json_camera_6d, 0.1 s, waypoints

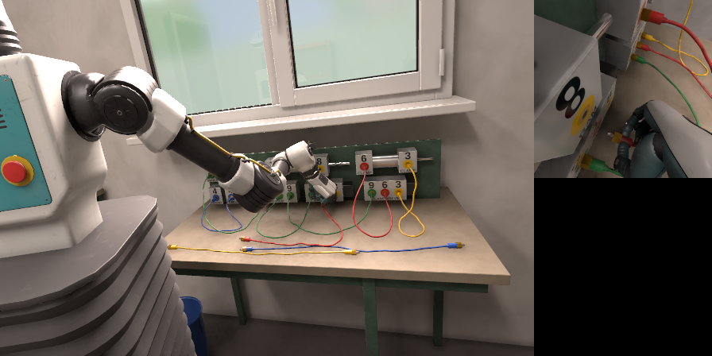R 197 88 1123, -7 74 67, 93 29 -21, 0, tips 17 37 105, 19 58 108, 7 45 63, -10 43 56, -22 42 51. Base. Camera 478, -14 -95 -29
{"arm": {"position": [0.197, 0.088, 1.123], "rotation": [0.348, -0.613, 0.709, 0.935, 0.287, -0.210], "gripper": 0.000, "thumb": [0.017, 0.037, 0.105], "index": [0.019, 0.058, 0.108], "middle": [0.007, 0.045, 0.063], "ring": [-0.010, 0.043, 0.056], "little": [-0.022, 0.042, 0.051]}, "base": [0.000, 0.000, 0.000]}

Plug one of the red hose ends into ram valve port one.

{"arm": {"position": [0.201, 0.084, 1.133], "rotation": [0.359, -0.624, 0.694, 0.931, 0.289, -0.223], "gripper": 0.001, "thumb": [0.022, 0.062, 0.086], "index": [0.024, 0.032, 0.087], "middle": [0.007, 0.045, 0.063], "ring": [-0.010, 0.043, 0.056], "little": [-0.021, 0.042, 0.050]}, "base": [0.000, 0.000, 0.001]}
